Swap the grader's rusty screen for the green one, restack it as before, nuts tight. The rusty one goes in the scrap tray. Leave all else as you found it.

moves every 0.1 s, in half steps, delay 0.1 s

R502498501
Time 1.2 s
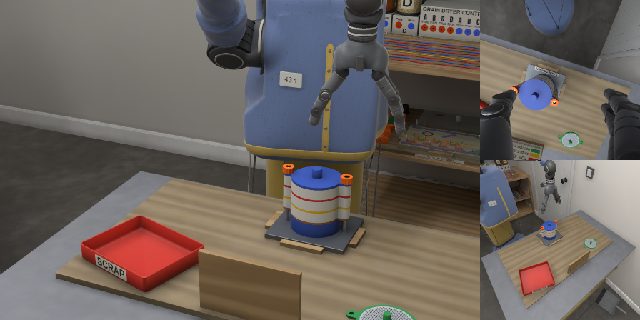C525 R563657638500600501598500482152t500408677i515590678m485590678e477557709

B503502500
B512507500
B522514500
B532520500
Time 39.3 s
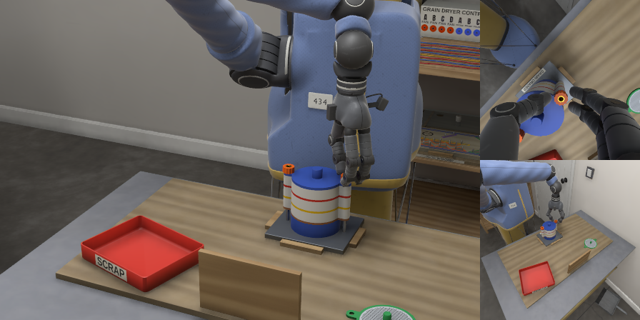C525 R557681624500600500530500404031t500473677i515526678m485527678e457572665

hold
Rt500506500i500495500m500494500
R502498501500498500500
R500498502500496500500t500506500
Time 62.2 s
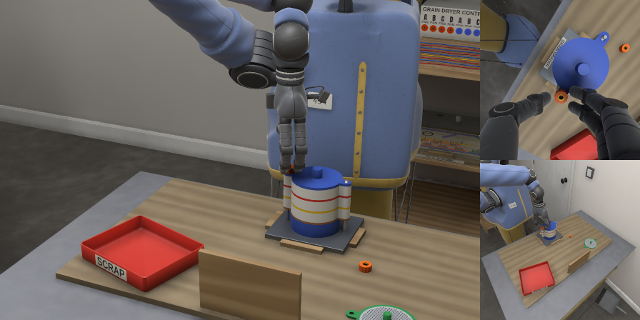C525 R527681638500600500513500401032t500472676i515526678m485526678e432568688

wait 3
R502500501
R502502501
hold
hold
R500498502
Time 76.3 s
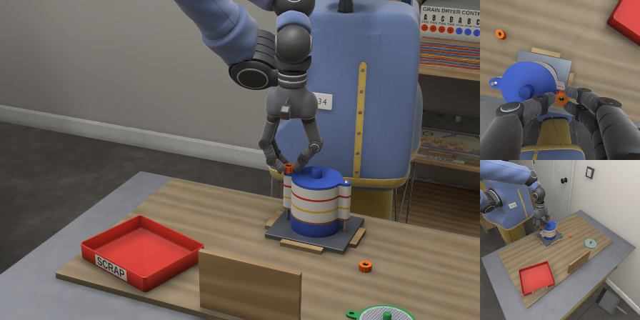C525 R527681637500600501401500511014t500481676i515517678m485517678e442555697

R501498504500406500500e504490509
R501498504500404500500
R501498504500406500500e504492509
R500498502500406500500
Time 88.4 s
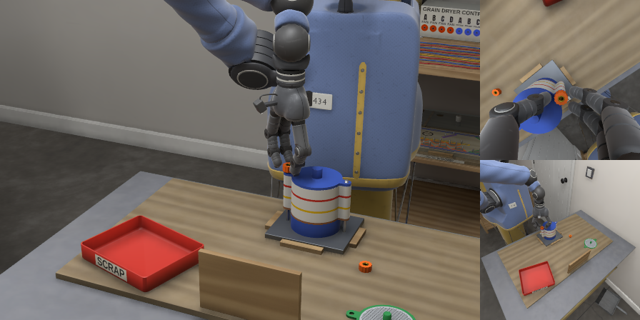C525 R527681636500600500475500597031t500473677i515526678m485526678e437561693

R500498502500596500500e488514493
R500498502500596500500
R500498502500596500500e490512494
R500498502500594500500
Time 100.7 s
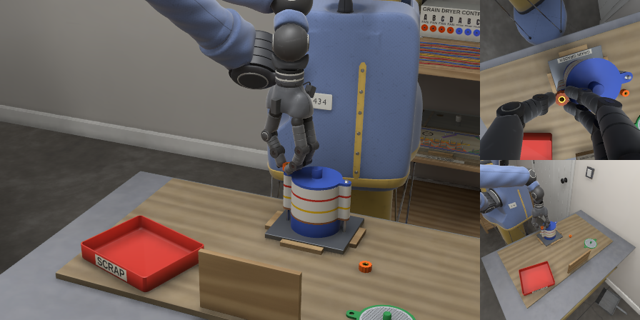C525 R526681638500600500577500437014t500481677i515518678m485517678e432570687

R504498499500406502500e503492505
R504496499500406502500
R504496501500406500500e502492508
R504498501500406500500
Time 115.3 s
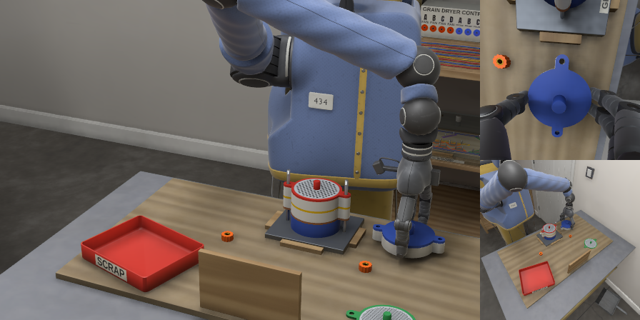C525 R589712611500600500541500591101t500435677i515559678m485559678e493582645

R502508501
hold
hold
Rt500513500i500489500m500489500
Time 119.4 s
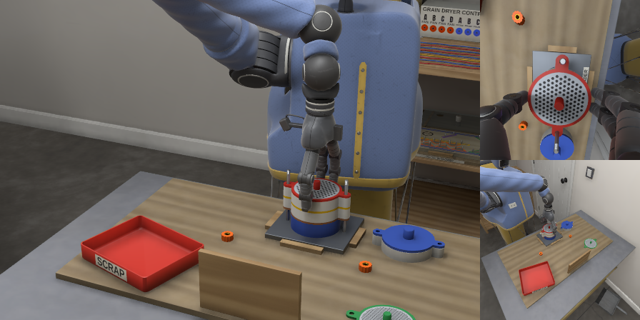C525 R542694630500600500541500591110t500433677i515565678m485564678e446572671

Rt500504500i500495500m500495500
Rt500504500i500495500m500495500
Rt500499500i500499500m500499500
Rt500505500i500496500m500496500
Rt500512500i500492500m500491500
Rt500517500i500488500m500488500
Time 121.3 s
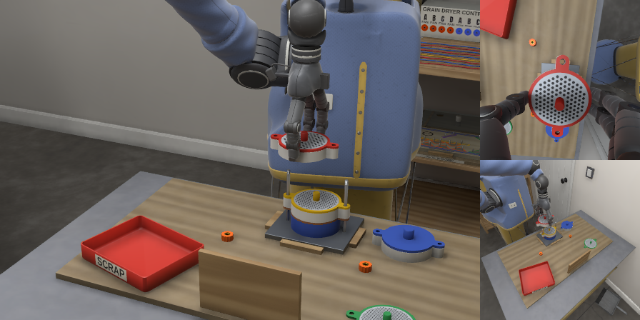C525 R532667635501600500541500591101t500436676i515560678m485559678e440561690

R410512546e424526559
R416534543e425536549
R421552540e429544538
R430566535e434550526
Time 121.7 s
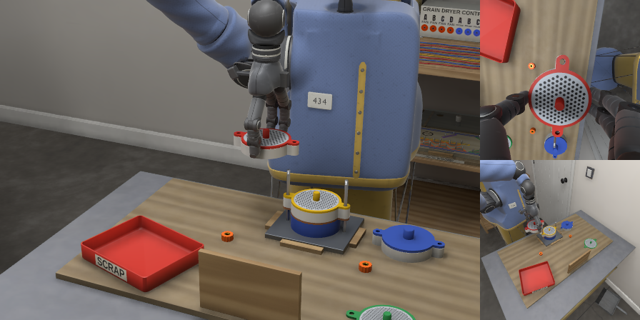C525 R510673646501600500541500591101t500436676i515560678m485559678e419569706

R440576531e441554518
R451584526e450556506
R462590521e457556494
R475594514e467556481
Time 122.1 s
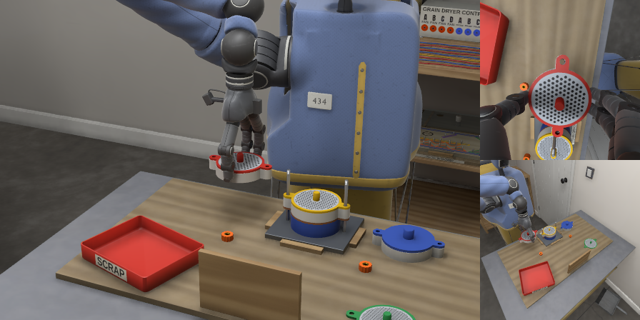C525 R499692651500600500541500591101t500436676i515560678m485559678e408580707

R484592510e475554473
R494578508e483546471
R499560504e488536476
R500538502e492526483
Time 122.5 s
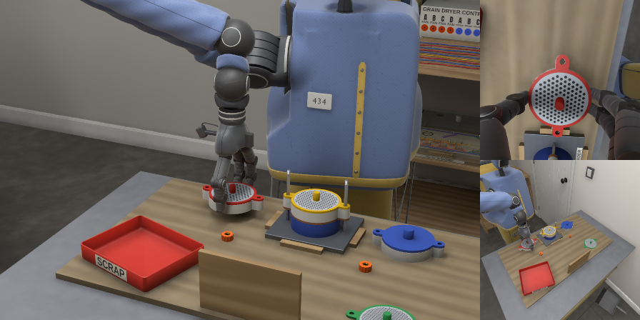C525 R496711653500600501541499591101t500436676i515560678m485559678e405590700

R500520502e492516494
hold
R503500503
hold
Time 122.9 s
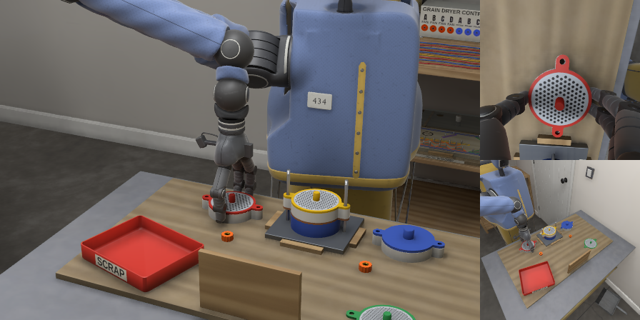C525 R496714653500600500541500591101t500436676i515560678m485559678e405591699

hold
Rt500513500i500490500m500490500
R502500500t500504500i500497500m500496500
Rt500499500i500501500m500501500
Rt500498500i500502500m500502500
Rt500497500i500503500m500503500
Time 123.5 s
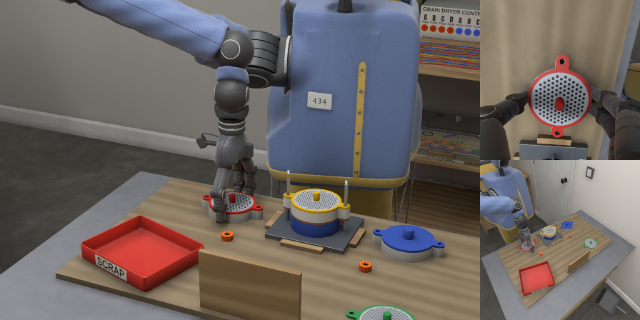C525 R496714653500600500541500591103t500434676i515560678m485560678e405591699

Rt500496500i500504500m500504500
Rt500491500i500510500m500511500
Rt500494500m500509500
Rt500497500
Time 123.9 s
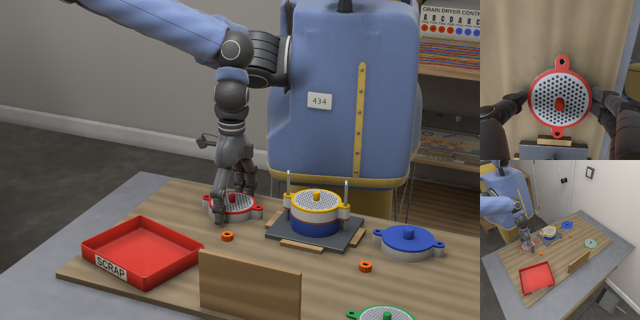C525 R496714653500600500541500591121t500426676i515569678m485570678e405591699

R502490501
R502478501
R510464498
R525452492
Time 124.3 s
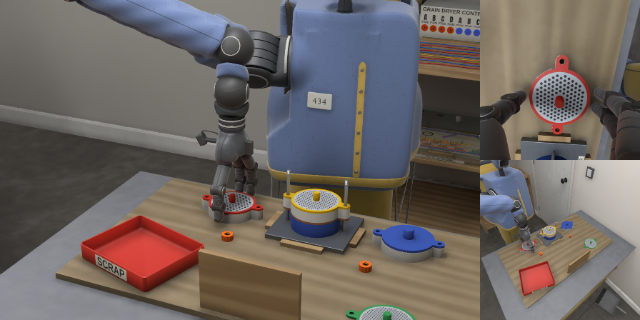C525 R496710652500600500541500591122t500426676i515571678m485571678e405589700

R547450481e535464483
R571454469e556458460
R587460461e567462445
R593468459e572468440
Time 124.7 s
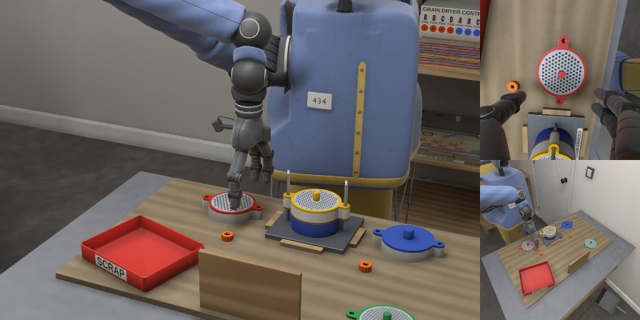C525 R508701647500600500541500591122t500426676i515571678m485571678e413582695

R591474460e570476442
R594478457e574480441
R594484457e574486441
R589492460e571492444
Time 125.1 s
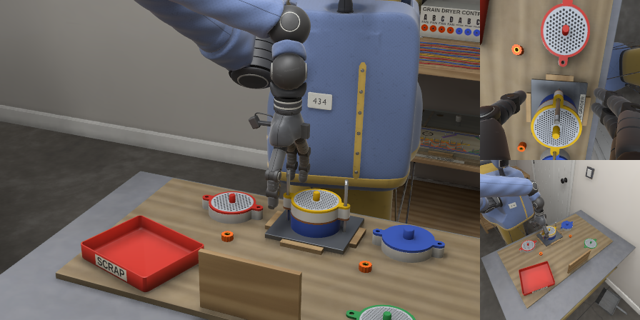C525 R530696636499600501541500591122t500426676i515571678m485571678e436574678

R573502468e556502451
R551516480e536512461
R527522491e514516472
R510522498e500516484
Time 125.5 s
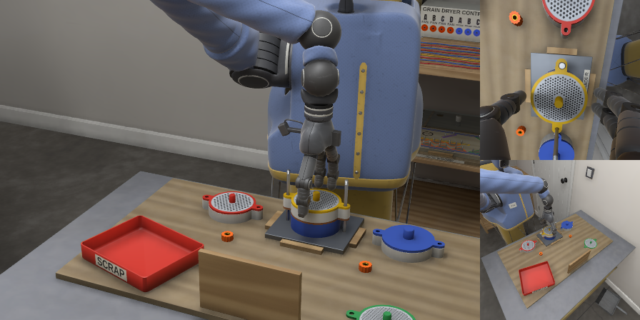C525 R542698631499600501541500591122t500426676i515571678m485571678e446574670

R502514501
hold
R502498501
hold
Rt500503500i500499500m500499500
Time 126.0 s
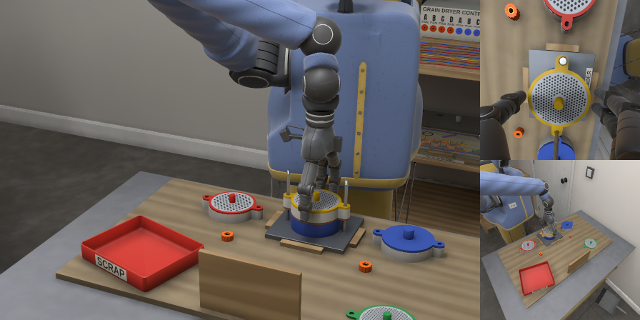C525 R542701631500600500541500591122t500426676i515571678m485571678e447575668

Rt500510500i500495500m500495500
Rt500508500
R502500501t500504500i500495500m500495500
Rt500495500i500495500m500495500
Ri500495500m500495500
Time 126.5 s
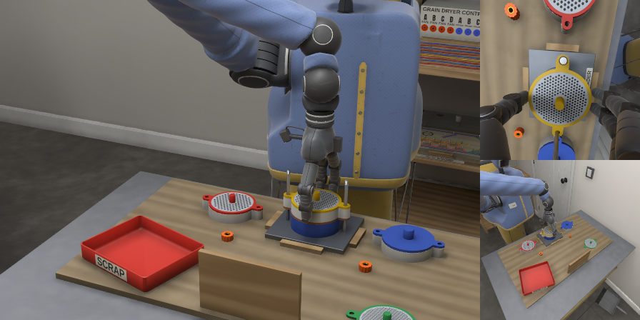C525 R542701631500600500541500591110t500434676i515566678m485566678e447576668

Ri500495500m500495500
Ri500495500m500495500
Ri500495500m500495500
Ri500495500m500495500
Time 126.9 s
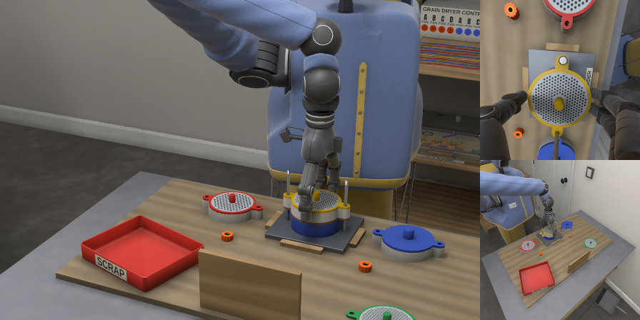C525 R542701631500600500541500591110t500429676i515561678m485561678e447576668

Ri500499500m500499500
Rt500508501i500497500m500497500
Rt500514501i500493500m500493500
Rt500519501i500488500m500488500
Rt500516500i500487500m500487500
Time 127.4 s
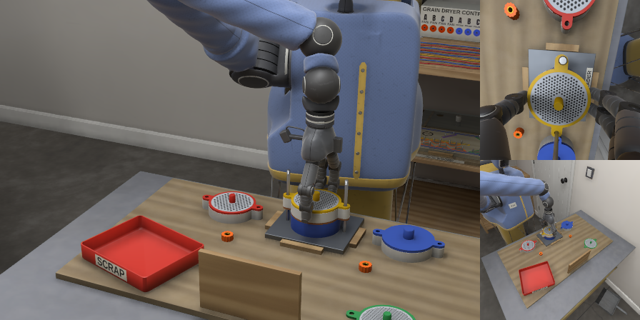C525 R542701631500600500541500591102t500434677i515559678m485558678e447576668

Rt500517500i500485500m500485500
R502496501t500517500
R502492501
R502476501
R500454502
R502436501
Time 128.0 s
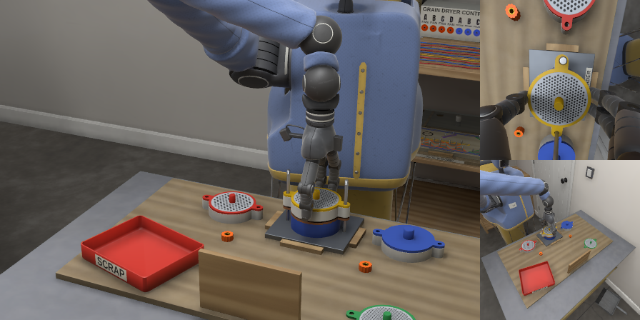C525 R542698631500600500541500591101t500435677i515558678m485558678e446574670

R502424501e496466536
R502422501e497464540
R502424501e498468535
R498442490e500478525
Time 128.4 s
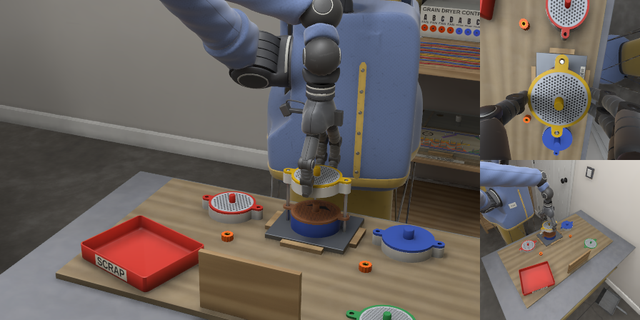C525 R542684631500600500541500591101t500434677i515558678m485558678e446568676

R492466475e498490511
R481498455e498508492
R472522435e497520478
R467538424e497530470
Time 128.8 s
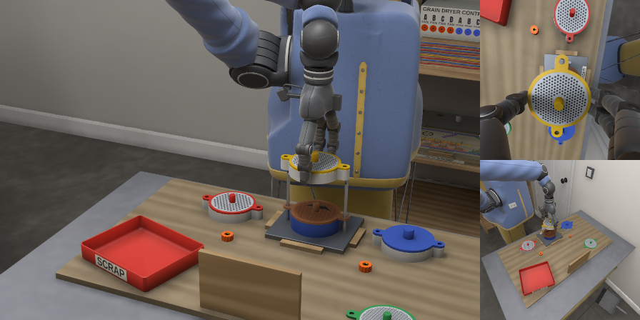C525 R540677625500600500541500591101t500434677i515558678m485558678e446565679

R467546422e498534466
R467552424e499536463
R468554425e501536461
R468556427e503538460
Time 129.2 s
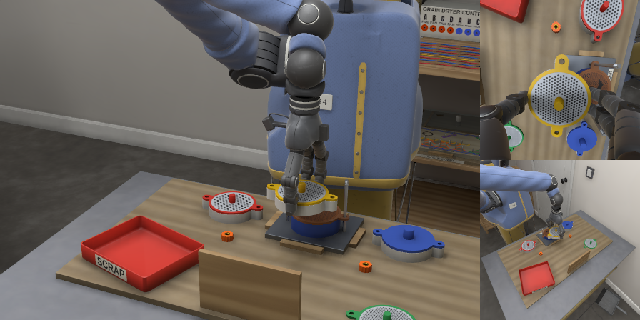C525 R531689605500600501541499591101t500434677i515558678m485558678e447574669

R470558427e503542460
R471562429e505544460
R471562433e505544462
R480556449e502542467
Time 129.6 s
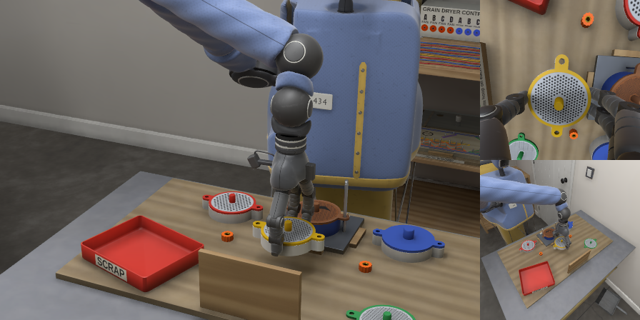C525 R524701591500600501541499591101t500434677i515558678m485558678e448580663

R488548468e500536473
R494536485e500526482
R499524496e499518488
R502510501
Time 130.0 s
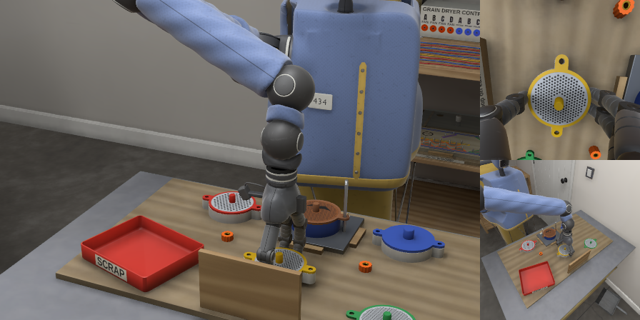C525 R520712583500600501541499591101t500434677i515558678m485558678e449587657

hold
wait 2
R502500501t500512500i500490500m500490500
Rt500504500i500497500m500497500
R502500501t500499500i500501500m500501500
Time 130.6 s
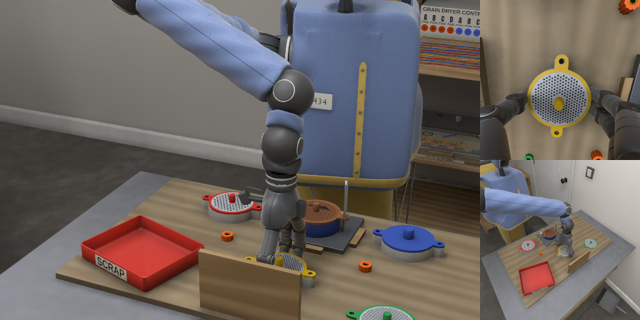C525 R520714583500600500541500591104t500432676i515559678m485559678e448588657

Rt500498500i500503500m500503500
Rt500497500i500504500m500504500
R502498501t500496500i500505500m500505500
R502490501t500492500i500511500m500511500
R502478501t500495500
R502462501t500498500
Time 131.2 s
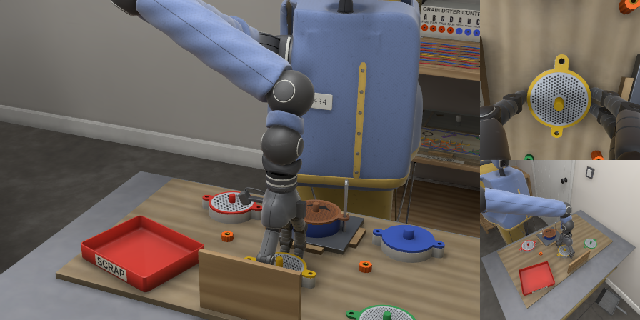C525 R520714583500600500541500591115t500428676i515565678m485565678e449588657

R502452501t500501500
R502458501
R502472501
hold
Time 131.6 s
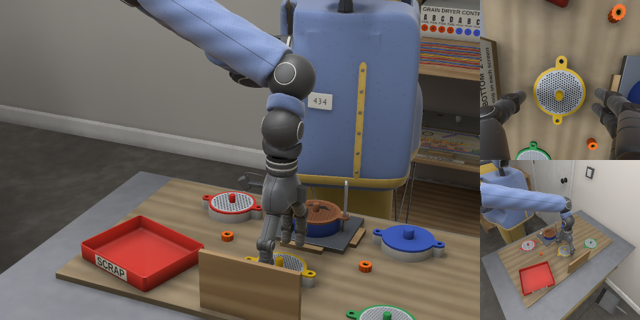C525 R520705583500600500541500591122t500427676i515571678m485571678e449584660

R500494502
hold
R502496501
Rt500506500i500496500m500496500
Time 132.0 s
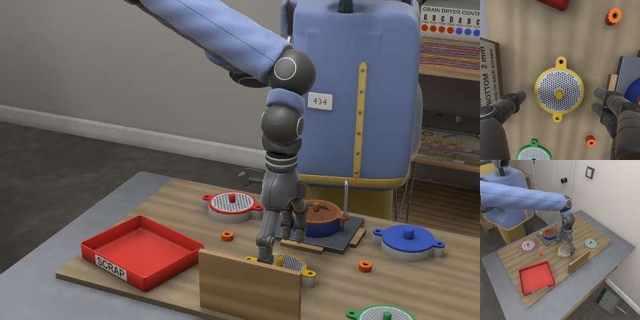C525 R520704583500600500541500591122t500427676i515571678m485571678e449583660

R506488507t500513500i500488500m500488500
R508480517i500488500m500488500e500488508
R515470536t500508500i500488500m500488500e496482517
R524466558t500504500i500488500m500488500e489482523
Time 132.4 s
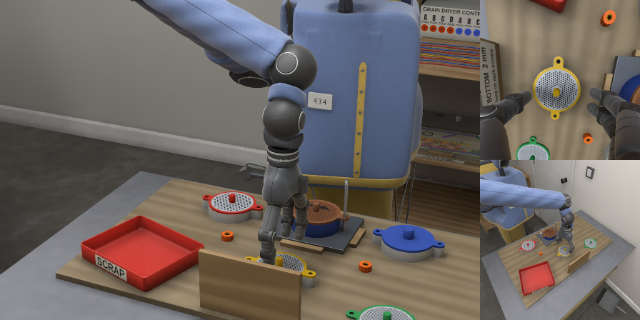C525 R521701585500600500541500591100t500438676i515561678m485560678e449581661

R532466575t500504500i500488500m500488500e486482526
R537470584t500506500i500488500m500488500e486480526
R538474590t500508500i500488500m500488500e487482524
R538478592t500509500i500488500m500488500e489486521
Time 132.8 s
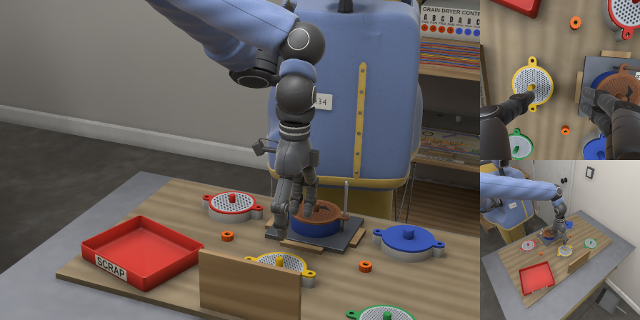C525 R529694604500600499541501591078t500445676i515545678m485545678e446575669

R540484591t500511500i500488500m500488500e490490517
R540492591t500512500i500488500m500488500e491492514
R538506588t500512500i500488500m500488500e493498506
R533520576t500512500i500489500m500489500e495506497
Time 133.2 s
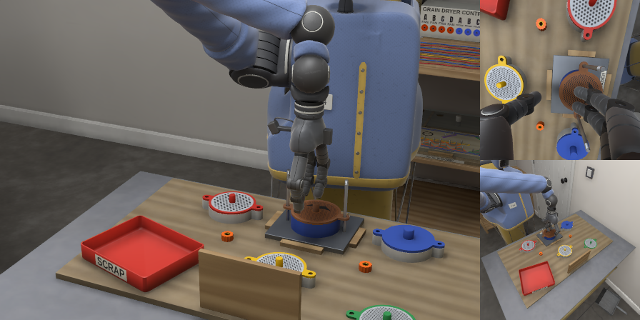C525 R537693624499600499541501591050t500458677i515531678m485531678e445572673

R523532552t500512500i500495500m500495500e497516486
R513540528t500512500i500496500m500496500e495524481
R507536513t500502499i500497499m500497499e495524481
R505522503t500510497i500489497m500489497e495516487
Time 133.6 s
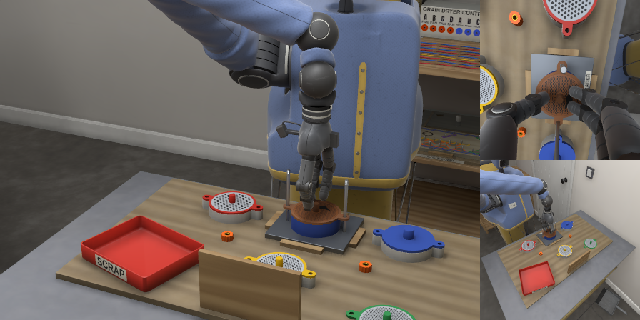C525 R540700631500600500541500591031t500471676i515524678m485524678e445575669

R502508501t500502500i500499500m500499500
Rt500512497i500493498m500493498
Rt500499502i500504502m500505502
R502498501t500503500i500499500m500499500
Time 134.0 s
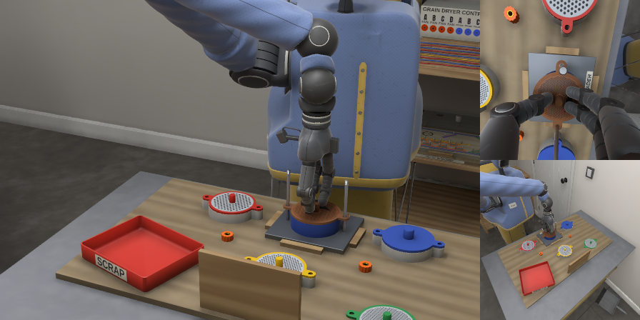C525 R540702631500600500541500591018t500479674i515519677m485518677e445576669

Rt500499502i500500501m500499501
Rt500503501i500497501
Rt500503501i500497501m500497501
R500498502t500504500i500496500m500496500
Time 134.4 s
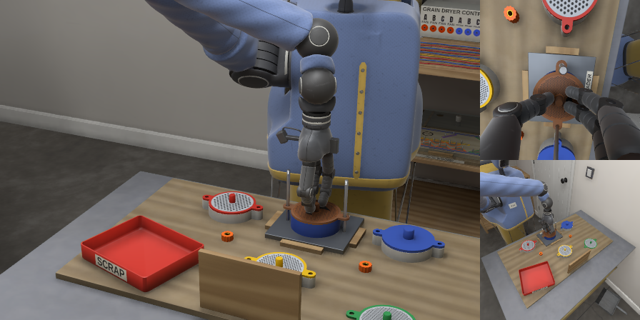C525 R540702631500600500541500591016t500479677i515518678m485518678e445576668

Rt500505500i500495500m500496500
Rt500505500i500495500m500495500
Rt500505500i500495500m500496500
Rt500499500i500495500m500501500
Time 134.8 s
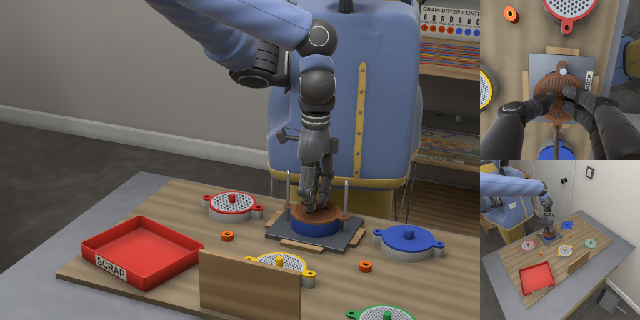C525 R540702631500600500541500591008t500483677i515513678m485515678e445576669

Ri500495500
Rt500502499i500500499m500498499
Rt500506499i500499499m500495499
Rt500508497i500498498m500493498
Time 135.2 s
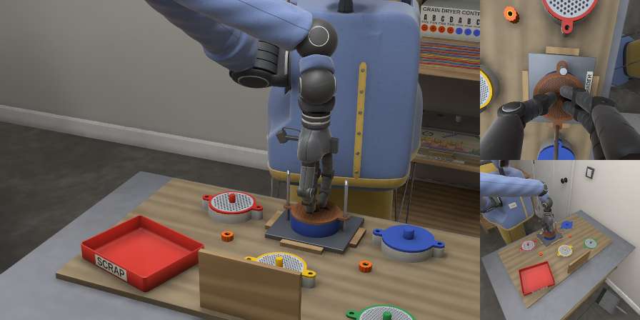C525 R540702631500600500541500591006t500484677i515510677m485515678e445576669

Rt500507498
hold
hold
R502492501
R502482501
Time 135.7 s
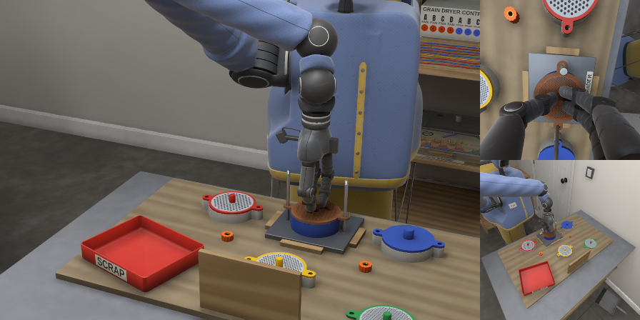C525 R540702631500600500541500591004t500485677i515508676m485515678e445576669

R502462501
R502440501
R502426501e494468536
R502422501e497464540
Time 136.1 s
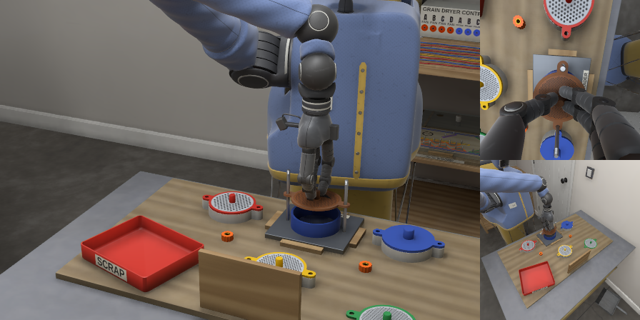C525 R540690631500600500541500591003t500485677i515508676m485515678e444571675

R502422501e499466537
R500428500e498470533
R485444495500502500500e487482532
R464462488e474494531
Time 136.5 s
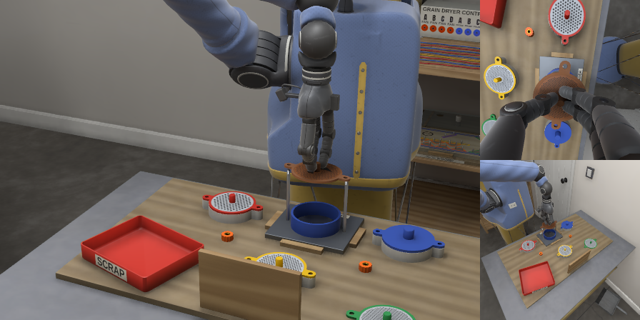C525 R539675631500600500541500591003t500486676i515508676m485515678e443564683

R436484481500504500500e458508529
R413500474500506502500e447518527
R404510470500508502500e444526524
R405518472500508502500e446528523
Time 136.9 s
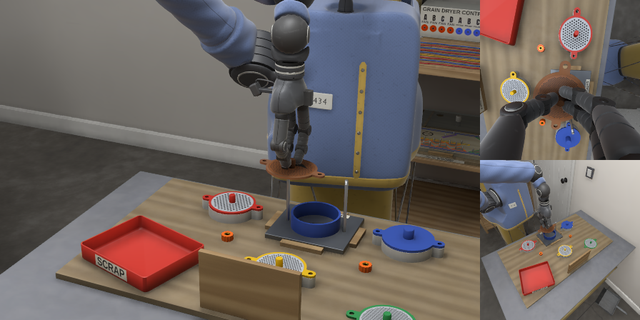C525 R521674625501600500545499589003t500486676i515508676m485515678e433567689

R405524471500508502500e448528523
R405524471499508502500e450530522
R404526470499508502500e451532520
R407528471499508502500e455534517
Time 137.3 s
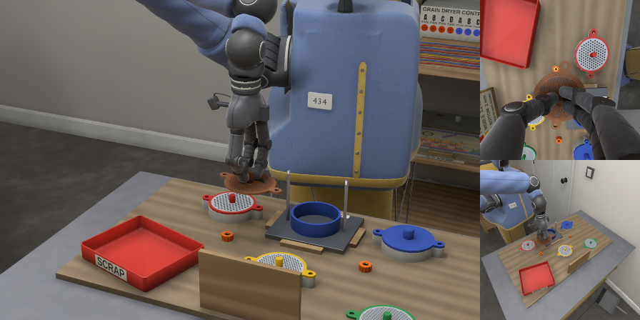C525 R499680618501600501550499586003t500486676i515508676m485515678e422574694

R407530471499508502500e458534514
R406532469499510502500e460534514
R409534471499508502500e464534513
R407534471499508502500e465534510
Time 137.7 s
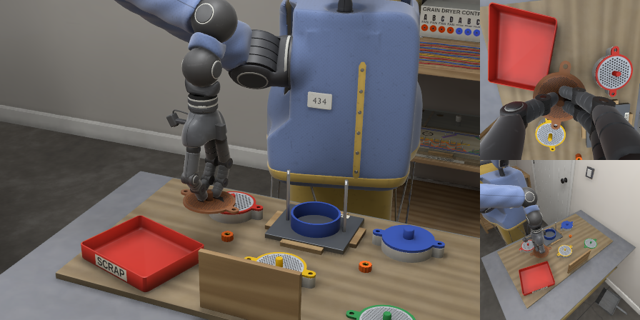C525 R480687612501600501556499583003t500486676i515507676m485515678e415579697

R409534473499508502500e467534510
R411536472499508502500e471534507
R415536473499508502500t500504498m500492497e474534504
R429530478499506502500e480528501
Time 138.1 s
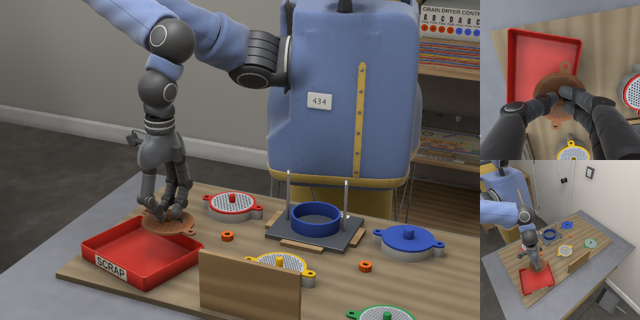C525 R457697605501600501561499579003t500486676i515507676m485515678e407588700

R451524485499506502500e485522499
R473516490
R491506496
R500498500
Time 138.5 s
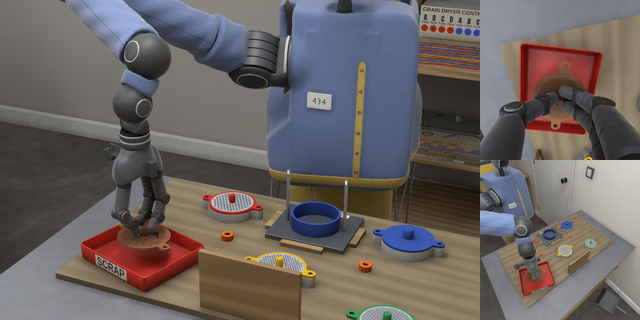C525 R449701602500600500563500578003t500486676i515507676m485515678e405591700

hold
hold
R502506501
R502514500
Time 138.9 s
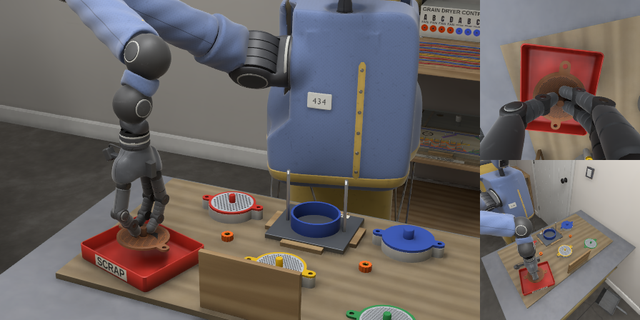C525 R449702603500600500563500578003t500486676i515507676m485515678e404591700

R502526500
R502532501
R502532501
R502528501
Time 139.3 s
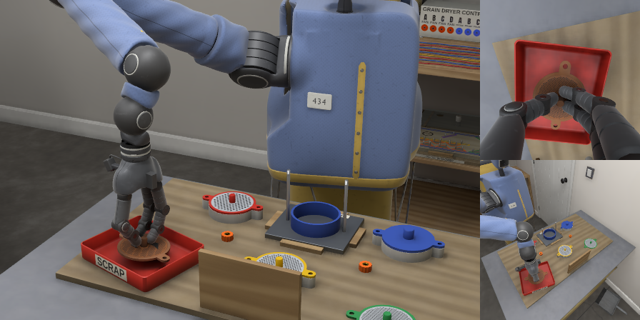C525 R449709602500600500563500578003t500486676i515507676m485515678e403595698

R502518501
R502510501e499506496
hold
hold
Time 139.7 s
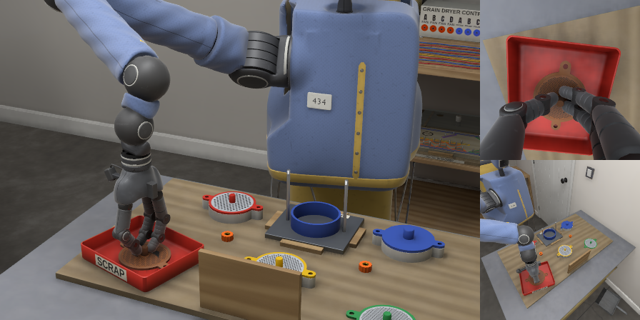C525 R449712602500600500563500578003t500485676i515507676m485515678e403596697

hold
R500498502
Rt500503499m500494498
R502498501t500501499m500498499
R502500501t500499500i500501500m500501500
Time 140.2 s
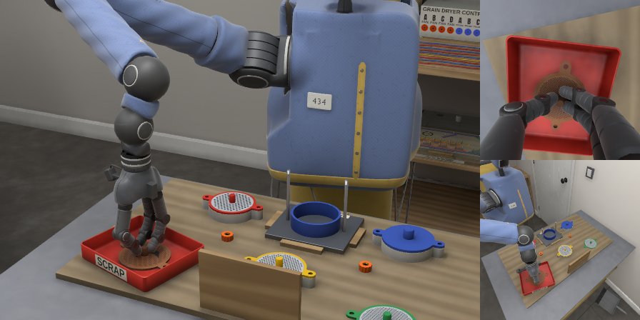C525 R449712602500600500563500578004t500485676i515507676m485515678e403596697

Rt500498500i500503500m500502500
Rt500497500i500504500m500504500
Rt500496500i500505500m500505500
Rt500492500i500512501m500509500
